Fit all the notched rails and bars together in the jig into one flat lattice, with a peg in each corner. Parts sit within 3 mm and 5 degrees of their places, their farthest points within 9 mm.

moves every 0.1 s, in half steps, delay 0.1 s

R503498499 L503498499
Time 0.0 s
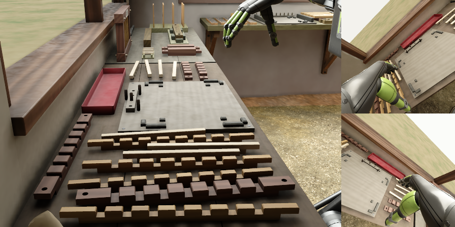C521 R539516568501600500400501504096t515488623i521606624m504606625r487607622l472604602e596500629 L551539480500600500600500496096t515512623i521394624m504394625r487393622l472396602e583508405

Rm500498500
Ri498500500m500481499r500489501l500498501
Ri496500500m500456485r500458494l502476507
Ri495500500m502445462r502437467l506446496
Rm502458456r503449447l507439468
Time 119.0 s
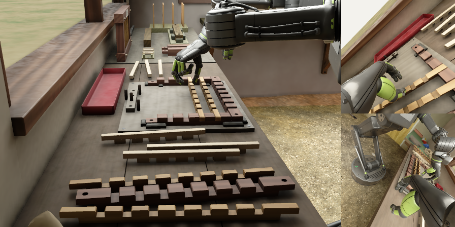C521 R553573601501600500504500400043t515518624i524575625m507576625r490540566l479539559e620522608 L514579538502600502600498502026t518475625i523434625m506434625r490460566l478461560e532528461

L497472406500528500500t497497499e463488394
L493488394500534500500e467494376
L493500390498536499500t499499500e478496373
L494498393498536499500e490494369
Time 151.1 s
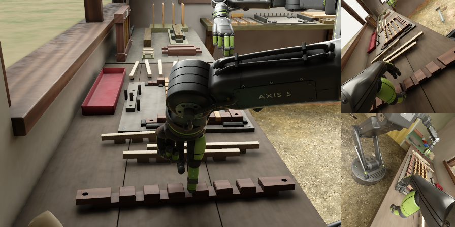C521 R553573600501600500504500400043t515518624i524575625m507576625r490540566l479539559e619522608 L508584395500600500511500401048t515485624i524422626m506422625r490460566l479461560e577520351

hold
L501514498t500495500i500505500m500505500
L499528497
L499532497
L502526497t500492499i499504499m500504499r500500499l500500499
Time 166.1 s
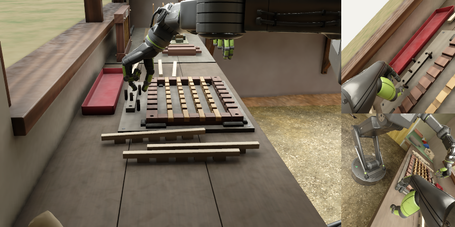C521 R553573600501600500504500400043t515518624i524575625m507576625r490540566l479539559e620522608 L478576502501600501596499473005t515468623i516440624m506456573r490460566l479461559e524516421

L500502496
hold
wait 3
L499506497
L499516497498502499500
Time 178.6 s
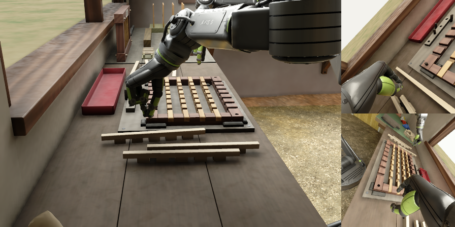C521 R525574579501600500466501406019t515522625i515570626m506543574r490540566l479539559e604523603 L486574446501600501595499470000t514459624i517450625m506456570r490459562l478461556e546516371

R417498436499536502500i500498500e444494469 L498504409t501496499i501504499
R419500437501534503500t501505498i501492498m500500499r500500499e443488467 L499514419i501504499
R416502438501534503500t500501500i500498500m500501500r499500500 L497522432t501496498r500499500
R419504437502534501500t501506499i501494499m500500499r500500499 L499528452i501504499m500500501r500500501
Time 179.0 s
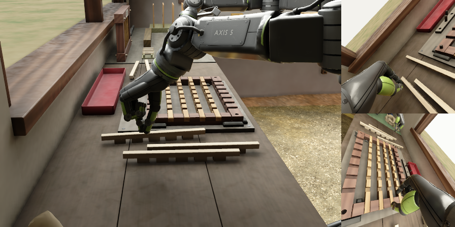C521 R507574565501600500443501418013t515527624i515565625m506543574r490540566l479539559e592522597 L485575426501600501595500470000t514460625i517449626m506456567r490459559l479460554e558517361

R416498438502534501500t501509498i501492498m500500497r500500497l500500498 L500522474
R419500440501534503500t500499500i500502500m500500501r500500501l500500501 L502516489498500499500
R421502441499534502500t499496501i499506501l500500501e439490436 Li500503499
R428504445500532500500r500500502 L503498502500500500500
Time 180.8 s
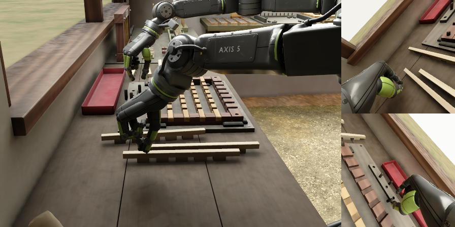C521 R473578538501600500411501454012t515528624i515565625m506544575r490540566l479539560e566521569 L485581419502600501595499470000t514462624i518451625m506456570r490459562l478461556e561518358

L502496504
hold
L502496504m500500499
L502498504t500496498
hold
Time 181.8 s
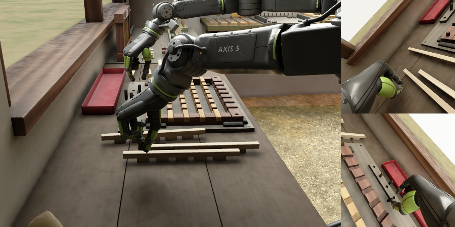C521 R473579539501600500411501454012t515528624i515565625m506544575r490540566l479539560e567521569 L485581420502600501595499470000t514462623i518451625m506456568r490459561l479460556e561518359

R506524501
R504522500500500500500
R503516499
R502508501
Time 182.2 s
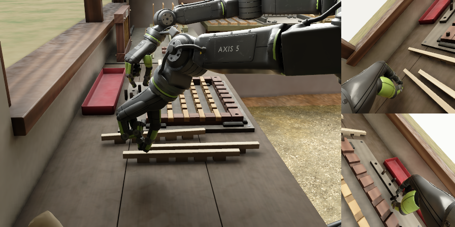C521 R474584539501600500411501455012t515528624i515565625m506544575r490540566l479539560e567524569 L485581420502600501595499470000t514462623i518451625m506456568r490459560l479460555e561518359

hold
Li500498500
Li500498500
Li500498500
Li500498500
Rt500506500i500496500 Li500498500
Li500498500
Rt500506500i500495500 Li500498500
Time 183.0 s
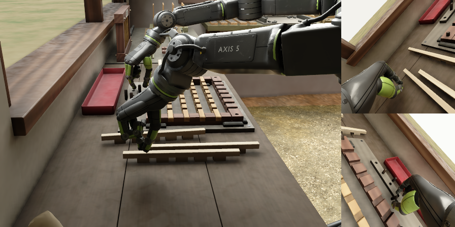C521 R474585539501600500411501455010t515529624i515565625m506544575r490540566l479539560e567525569 L485581420502600501595499470000t514462623i518451625m506456568r490459560l479460555e561518359

Rt500504500i500495500 Li500498500
Rt500504499i500496499m500500499r500500499l500500499 Lt500496499i500498500
Rt500502500i500498500m500500499r500501500l500500499 Li500498500
Rt501504499i501496499 Li500498500
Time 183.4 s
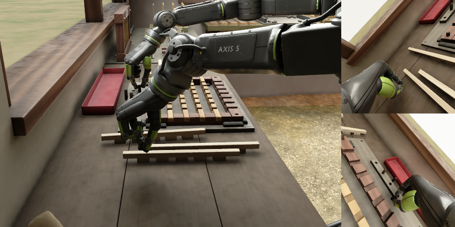C521 R474585539501600500411501455001t515535624i516559625m506544574r490540566l479539560e567525569 L485581420502600501595499470000t514462623i518451625m506456568r490459560l479460555e561518359

Rt501508498i502492498m500500497r500500498l500501498 Li500498500
R504490500t501510496i502489496r500500497l501500497 Li500498500
R504478500t500508497i501492497m500500497l501501497 Li500498500
R511460505t500507498m500500497r500500497e503470511 Li500498500
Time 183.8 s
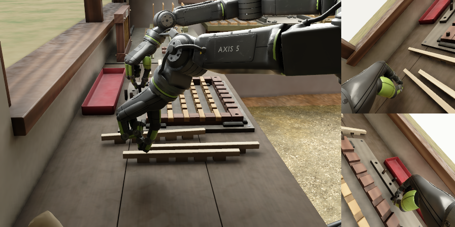C521 R474584539501600500411501455000t515537624i517557625m506544572r490540564l479539557e567525569 L485581420502600501595499470000t514462624i518451625m506456568r490459560l479460555e561518359

R528442513t501508498m500500497r500500497l501501498e519460533 Li500498500
R552440526t501510497i501490497m500500497l500500498e541458559 Li500498500
R579458535i501491497m500500497r500500497l500500498 Li500498500
R596482543m500500497l500500498 Li500498500
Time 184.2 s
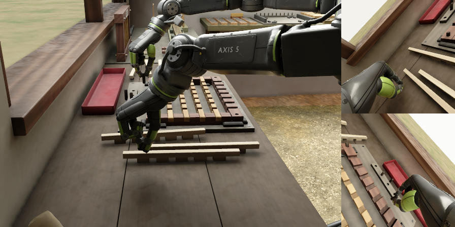C521 R479574541501600500411501455000t515537624i516557625m506544568r490540561l479540555e571517577 L485581420502600501595499470000t514462624i519451625m506456568r490459560l479460555e561519359

R602490545t500508498i501493498m500500497r500501497l500501498 L502494501i500498500
R603498546t500507498i501494498m500500497l500501498 Li500498500
R603500546t501506498m500501498e590490563 Li500498500
R605500547t501504499i501495499m500501500r499501500 Li500498500
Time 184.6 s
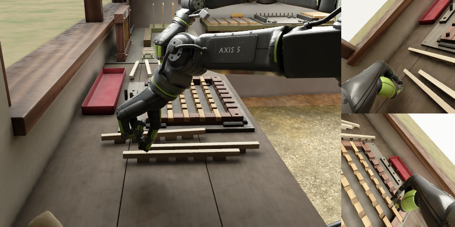C521 R500572551501600500411501455000t515537624i516557625m506544565r490541558l479541552e589513594 L485581420502600501595499470000t514462624i519451625m506456568r490459560l479460555e561520358

R605500547t501503499i501497499m500500502r500501501l500500502 Lt500497498i500498500
R602504545t500503499i500497499m500499503r500500502 Li500498500
R594502542i500498499m500499503r500500503l501499503 Li500498500
R584504539t500502499m500499503r500499503 Li500498500
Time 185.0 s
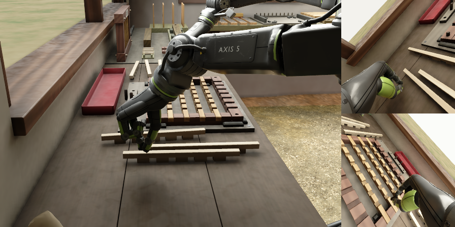C521 R522572561501600500411501455000t515536624i516558625m506544566r490542558l478541553e610513605 L485581420502600501595499470000t514462623i519451625m506456568r490459560l479460555e561519359

R575510535t500504499i501496499 Li500498500
R559516527t500506499i501494498r499500500 Li500498500
R537520516t500508498i501491497m500501498r500501498l500501499 Li500498500
R519516507m500500497r500500497l500501498 Li500498500
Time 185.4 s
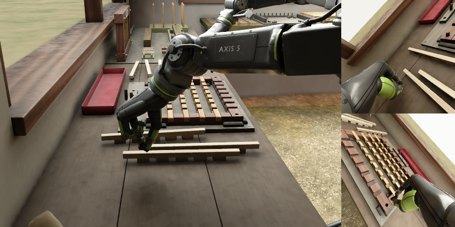C521 R537574568501600500411501455000t515536624i516558625m506543569r490541561l479540555e627516609 L485581420502600501595499470000t514463623i519451625m506456568r490459560l479460555e561519359

Rt501507498i501493498m500500497r500501497 Lt501496499i500498500
Rt501505498i501495498m500500498 Li500498500
Rt501504499i501496499m500501499 Li500498500
Rm500500501r500500501l500500501
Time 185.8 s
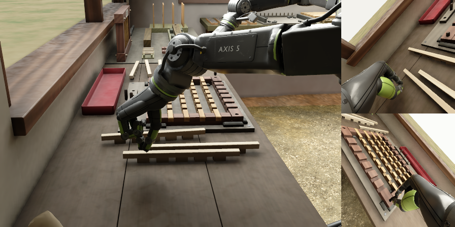C521 R540577569501600500411501455000t515537624i516557625m506544565r490542558l479541553e629517610 L485581420502600501595499470000t514463623i519452625m506456568r490459560l479460555e561519359

Rt500505499i500495499m500500502
Rm500500501
Rt500504499i500495499
Rt500503499i500497499m500500501r500500501l501499501
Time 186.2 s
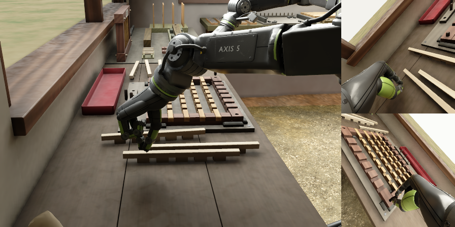C521 R540577569501600500411501455000t515537624i516558626m507544567r490542559l478541554e629517610 L485581420502600501595499470000t514463623i519452625m506456568r490459560l479460555e561519359

R503498499t500502499m500500502r500499502
Ri500498499m500499503l501499502
R507498500t500502499r500499502
R509496501t500502500i500499500m500500502r500500502l500500502
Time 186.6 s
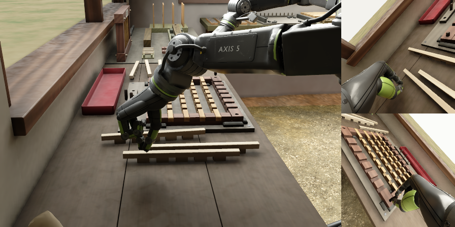C521 R540577569502600500411501455000t515536624i516558626m507544568r490541561l479540555e629517610 L485581420502600501595499470000t514462623i519452625m506456568r490459560l479460555e561519359

R510496499t500503499i500497499
R507496500t501505499i501495499
Rt501504499i501496499m500500499r500500499l500500499
Rt500503499
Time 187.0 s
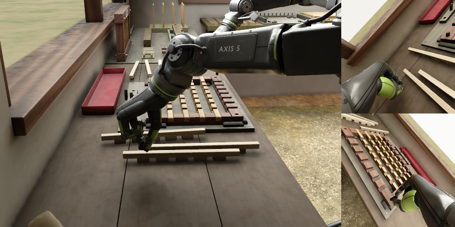C521 R541576569501600500411501455000t515536624i516558626m507544570r490541563l479540557e630517610 L485581420502600501595499470000t514462623i519452625m506456568r490459560l479460555e561519359

Ri500497499
R500500500t500502500i500498499m500500501r500500501l501500501
R497506501t500501500m500500502
R494510501
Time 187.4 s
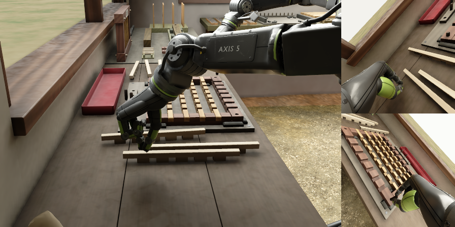C521 R541576569501600500411501455000t515536624i516558626m507544569r490541562l479540556e630517610 L485581420502600501595499470000t514462623i519452625m506456568r490459560l479460555e561519359

R496510502i500499500m500500502r500499501l500500501 Li500498500
R499508502
R502506501r500500501
R504504500
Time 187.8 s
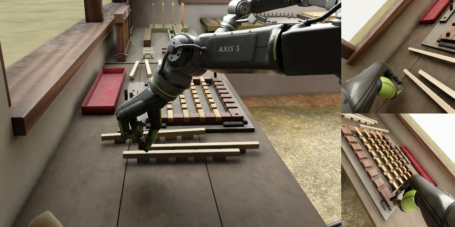C521 R540579570501600500411501455000t515536625i516558626m507544572r490540563l479540557e629517610 L485581420502600501595499470000t514462623i519452625m506456568r490459560l479460555e561519359

R504504500r500500501l500500501e503494499
R504504500
hold
Rm500500501
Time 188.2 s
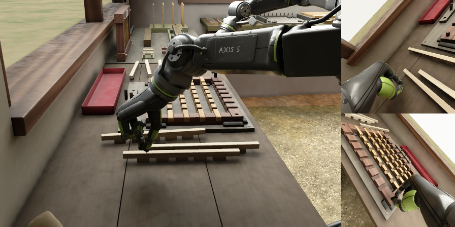C521 R540580570501600500411501455000t515536625i516558626m507544572r490540564l479540558e629517610 L485581420502600501595499470000t514462623i519452625m506456568r490459560l479460555e561519359

hold
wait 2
R504498500t500501500
R506496499t500501500i500499500
Rt500499500i500501500
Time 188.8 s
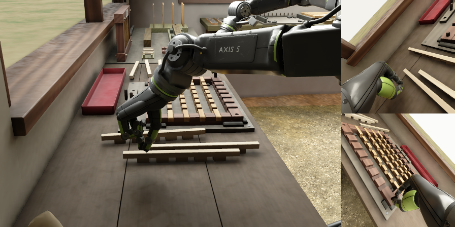C521 R540580570501600500411501455000t515536625i516558626m507544573r490540565l478540558e629517610 L485581420502600501595499470000t514462623i519452625m506456568r490459560l479460555e561519359

Rt500496500i500503500
Rt500495500i499505500
R500494500
R500486500r500500501
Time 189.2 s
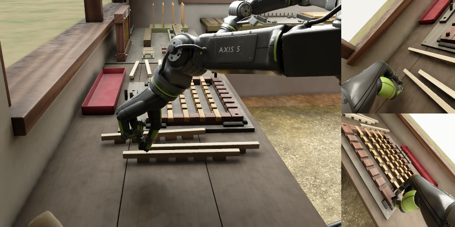C521 R540580569502600500411501455005t515533625i516561626m507544573r490540565l478540558e629517610 L485581420502600501595499470000t514462623i519452625m506456568r490459560l479460555e561519359

R500478500m500500501l500500501
R500474500i500500499
R502476501502500501500l500499501
R502486501
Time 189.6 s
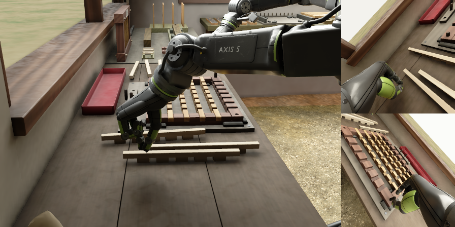C521 R540576570502600500411501455008t515531625i515563626m507544574r490540565l478540559e629516610 L485581420502600501595499470000t514462623i519452625m506456568r490459560l479460555e561519359

Rr500500501
hold
hold
Rt500506500i500496501
hold
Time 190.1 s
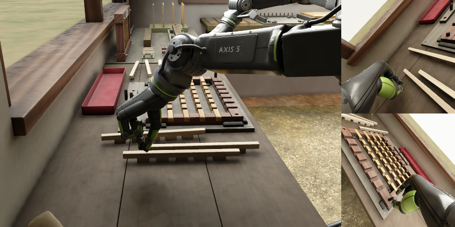C521 R540575570501600500411501455008t515531625i515563625m507544574r490540566l478539560e630516610 L485581420502600501595499470000t514462623i519452625m506456568r490459560l479460555e561519359

Rt500506500i501495500
Rt500506500i501492500
Rt500505500
Rt500506499i501493499
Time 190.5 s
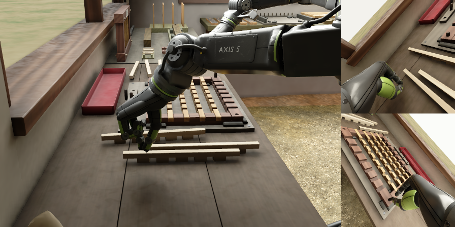C521 R540575570501600500411501455000t515538625i516556627m507544574r490540566l478539560e630516610 L485581420502600501595499470000t514462623i519452625m506456568r490459560l479460555e561519359

Rt500506498i501493498r500500499
Rt501509497i502490497m500500497r500500497l501501498
Rt500505498i501494498
R503500499m500500497r500500497l501500497 Li500498500
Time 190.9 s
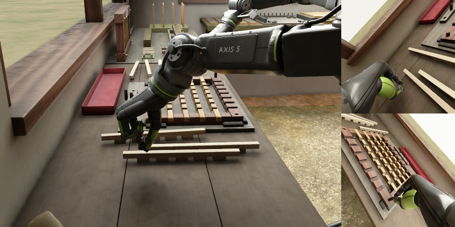C521 R540575570501600500411501455000t515542624i517552626m507544573r490540564l479539559e630516610 L485581420502600501595499470000t514462623i519452625m506456568r490459560l479460555e561519359

R503504499m500500497r500500497l500500498
R503508499t500504499i500499500m500500499r500501499
R502512501i500501500m500500501r500500501l500500501
R503514502i501500500m500500503r500500502
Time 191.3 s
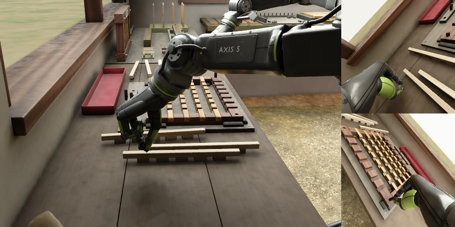C521 R540576570501600500411501455000t515539625i517551625m507544570r491541562l479540556e630516610 L485581420502600501595499470000t514463623i519452625m506456568r490459560l479460555e561519359

R506518501t501507498i501495498m500500501r499500501l500500501
R508530503t501511497i501493497m500500499r499501499l500500499
R507534504m500500497r500501498l500501498
Rt501512497i501494498m500500497r500501497
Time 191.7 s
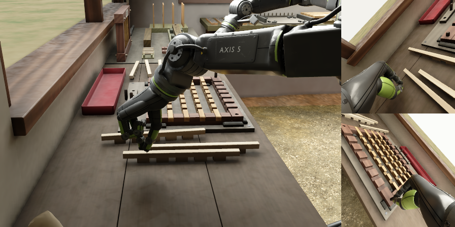C521 R540579569500600500411500455000t514538625i517548625m507544571r490541563l478539557e630517610 L485581419502600501595499470000t514463623i519452625m506456568r490459560l479460555e561519359

Rt501513497i501494498l500501498
Rm500500498 Lt500496499
R505516503
hold
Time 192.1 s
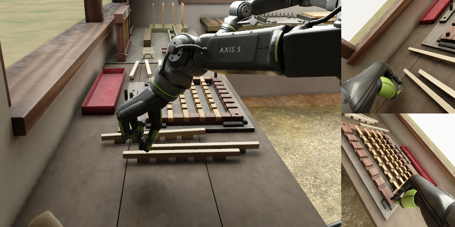C521 R540580570500600500411500455000t514540626i517550625m507544568r490542560l478541555e630517610 L485581420502600501595499470000t514463623i519452625m506456568r490459560l479460555e561519359

hold
R502512504i501492497
hold
R502518504
R502524504
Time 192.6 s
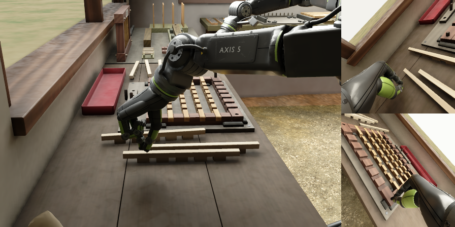C521 R540580570500600500411500455000t514540625i517550625m507544567r490542560l478541555e629517610 L485581420502600501595499470000t514462623i519452625m506456568r490459560l479460555e561519359

R505528503
R505532503
hold
R503526507
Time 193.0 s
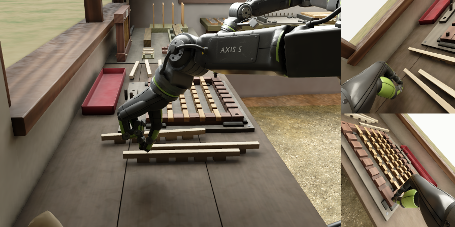C521 R540581569500600500411500455000t514540626i517550625m507544567r490542560l478541555e629518610 L485581419502600501595499470000t514462623i519452625m506456568r490459560l479460555e561519359

hold
hold
R505508503
R507494497499498497500m500500501r500500501l501499501
R506474475500492500500m500500502
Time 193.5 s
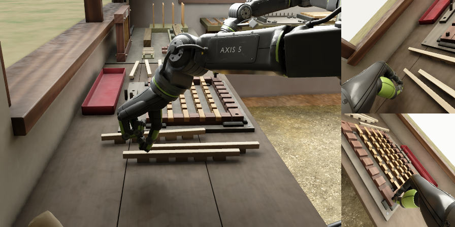C521 R540581570500600500411500455000t514540625i517551625m507544567r490542560l478541555e629518610 L485581419502600501595499470000t514462623i519452625m506456568r490459560l479460555e561519359

R508456449501486503500t502511497m500500503r500499502l501499502
R512462420501480503500t502507497i501494498r500499502e476480497
R516478399500474500500t502508497i501493498m500500502
R516492392500470500500i501492497r500500501l500500501
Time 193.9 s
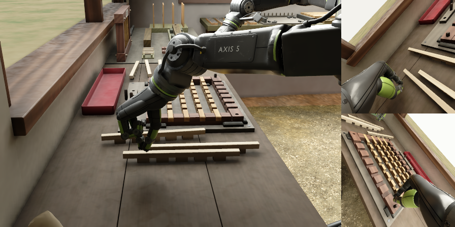C521 R541575560499600500416500446000t514542625i517552626m507544570r490541562l479539556e627516609 L485581420502600501595499470000t514462623i519452625m506456568r490459560l479460555e561519359

R516500392500470500500t501511496i501489496
R516498392498470499500t501508498i501493498
R518498391498470499500t501503499i500501500m500500501r500500501e425488477
R518498391500470500500m500500502r500500502l500500501
